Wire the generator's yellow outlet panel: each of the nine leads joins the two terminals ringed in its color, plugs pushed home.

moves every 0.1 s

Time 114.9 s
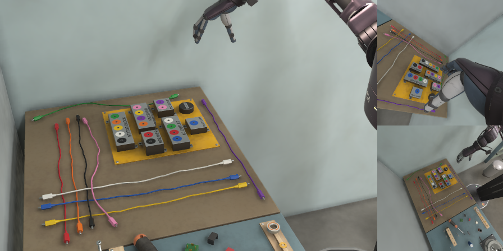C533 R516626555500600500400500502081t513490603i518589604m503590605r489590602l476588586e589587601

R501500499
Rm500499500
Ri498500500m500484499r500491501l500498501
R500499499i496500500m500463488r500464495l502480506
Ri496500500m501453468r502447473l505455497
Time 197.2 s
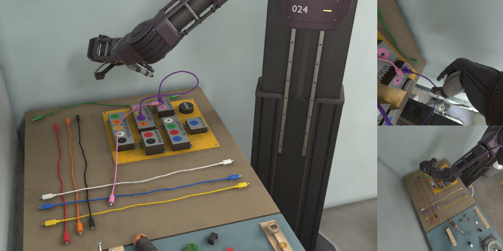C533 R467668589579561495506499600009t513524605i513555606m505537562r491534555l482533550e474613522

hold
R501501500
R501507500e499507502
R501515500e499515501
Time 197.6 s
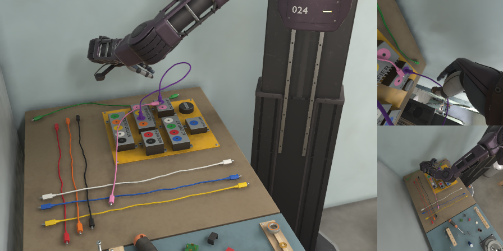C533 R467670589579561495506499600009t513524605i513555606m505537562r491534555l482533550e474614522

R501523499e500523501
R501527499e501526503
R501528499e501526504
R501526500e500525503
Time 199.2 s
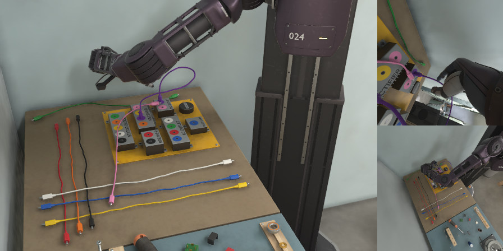C533 R467675589579562496506499600009t513524605i513555606m505537562r491534555l482533550e472625518

R501470500e492482491
R501492500
R501515500500500500500
R501532500
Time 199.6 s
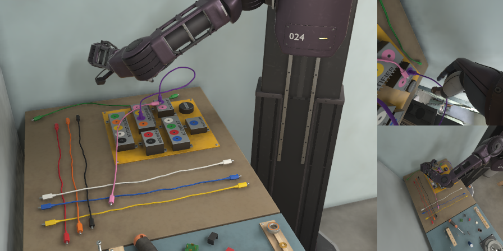C533 R467672589579562495506499600009t513524605i513555606m505537562r491534555l482533550e470622516

R501537500
R501530499
R502520499
R501509499
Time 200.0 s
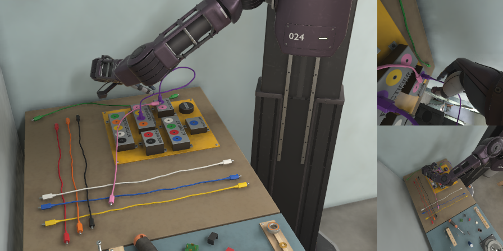C533 R467684589579561495506499600009t513524605i513555606m505537562r491534555l482533550e473628521

hold
hold
hold
R501504500500499500500
R502510500500497500500
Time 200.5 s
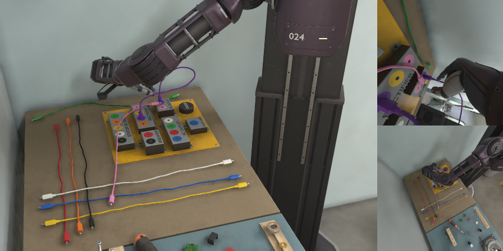C533 R467685589579561496506500600009t513524605i513555606m505537562r491534555l482533550e473629522

R502519499500495500500e506508503
R502524499500493501500e507510504
R501523499500494501500
R501518499
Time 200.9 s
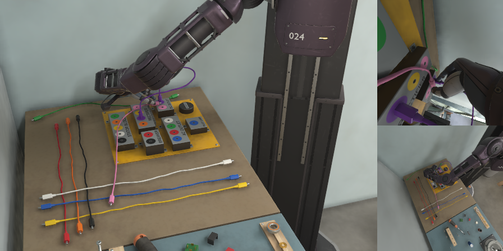C533 R467693589579562502498500600009t513524605i513555606m505537562r491534555l482533550e476632523

R501511499
R501506500
R501502500
hold
Ri500501500
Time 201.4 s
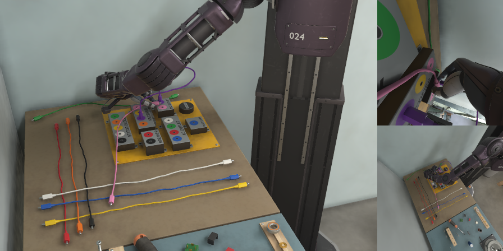C533 R467696589579562502498499600009t513524605i513554605m505537562r491534555l482533550e477634525

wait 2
Rt500506500i501495500
R501500499
Rt500506500i501494500
Rt499504500i501493500
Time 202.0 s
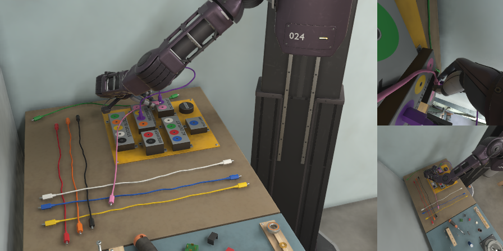C533 R467696590579562503497499600003t513529605i513552606m505537562r491534555l482533550e477634525

Rt500511496i502488496m500500499r500500499l500500499
Rt502522491i504478490m500500497r500500497l501500498
Rt504529484i506470483
Rt504528486i506471484m500500497l501500498
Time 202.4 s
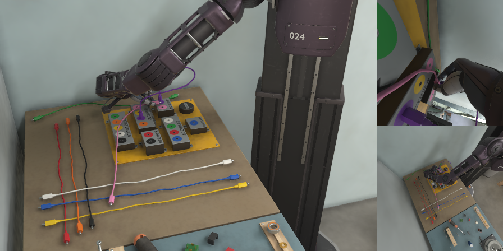C533 R467696590579562503498499600000t513532604i514550606m505537560r491534553l482533548e477634525

Rt504528486i506470484m500500497r500500498l501500498
Rr500500498
Ri506471485m500500497r500500498l500500498
hold
Rm500500498r500500498l500500498
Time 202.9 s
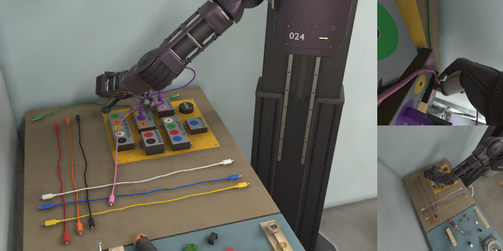C533 R467696590579562502497499600000t513531604i513550606m505537556r492533551l482533546e477634525

R501498498t503527486i506472485m500500498r500500498
R501495498t503526487i506473486m500500498r500501498l500501498
R501491499t502523490i505476489m500500498
R501489500t501515495i503484494m500501498r500501499
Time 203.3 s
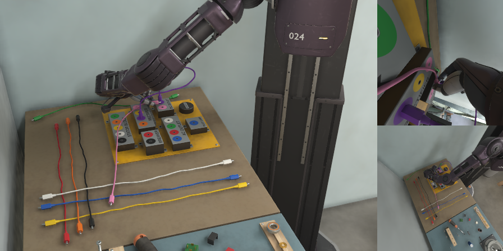C533 R467695589579562502498500600000t514531604i513550606m505537554r492534548l482534544e476633523

R501491500t500511496i502487495r500501499l500501499
Rt500512496
Rr500501499
Ri502488496l500501500
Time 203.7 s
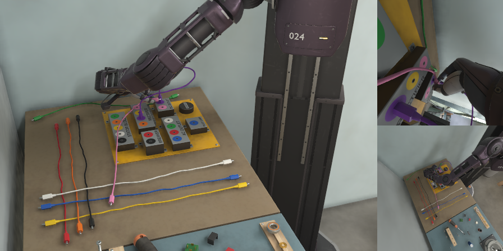C533 R467693589578562502498500600001t514530605i513550605m505538553r492535547l482535543e476632522

hold
hold
R501497499500500501500
R502494499500500503500
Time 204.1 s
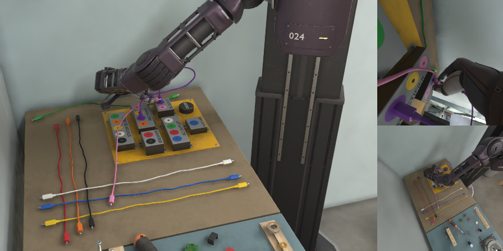C533 R467693589578562502498500600001t514530605i513550606m505538553r492535547l481535543e476632522

R502489499499500507500
R504485499499500510500
R505481498500501515500e500489476
R505479498500501518500e500487475
